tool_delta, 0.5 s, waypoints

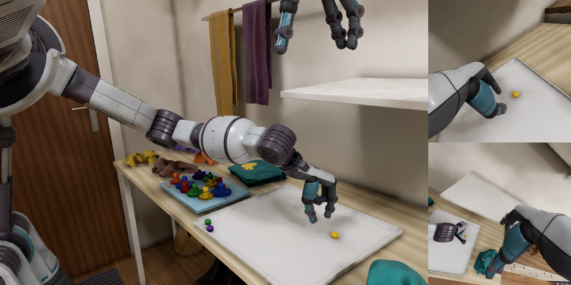R 183 -7 608, 0 100 0, 92 0 38, 119, tips 21 -14 152, 30 130 154, 6 130 155. L 263 459 818, 3 100 -6, -90 0 -44, 15, tips 21 -33 153, 23 -83 155, 9 -54 93. Camera 518, -2 26 96, 100 8 0

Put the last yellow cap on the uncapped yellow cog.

R500500500500500500500t500500500i500500500 L542489517501501501499t500500500i500500500m500500500
